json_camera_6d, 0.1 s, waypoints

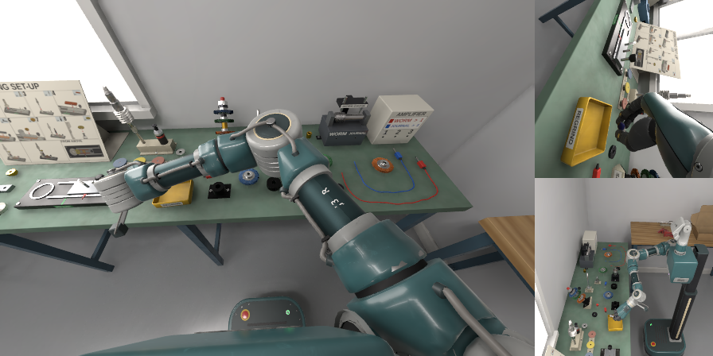R -344 11 574, 24 1 97, -93 -30 23, 7, tips 15 35 124, 24 56 125, 6 58 125, -10 42 56, -22 42 51. Base. Camera 558, 0 -60 -80
{"arm": {"position": [-0.344, 0.011, 0.574], "rotation": [-0.290, 0.955, 0.059, -0.927, -0.296, 0.232], "gripper": 0.007, "thumb": [0.015, 0.035, 0.124], "index": [0.024, 0.056, 0.125], "middle": [0.006, 0.058, 0.125], "ring": [-0.010, 0.042, 0.056], "little": [-0.022, 0.042, 0.051]}, "base": [0.000, 0.000, 0.000]}

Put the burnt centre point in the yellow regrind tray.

{"arm": {"position": [-0.339, 0.048, 0.615], "rotation": [-0.291, 0.955, 0.058, -0.925, -0.297, 0.236], "gripper": 0.000, "thumb": [0.017, 0.051, 0.119], "index": [0.022, 0.048, 0.122], "middle": [0.005, 0.051, 0.122], "ring": [-0.011, 0.042, 0.056], "little": [-0.021, 0.041, 0.051]}, "base": [0.000, 0.000, 0.000]}
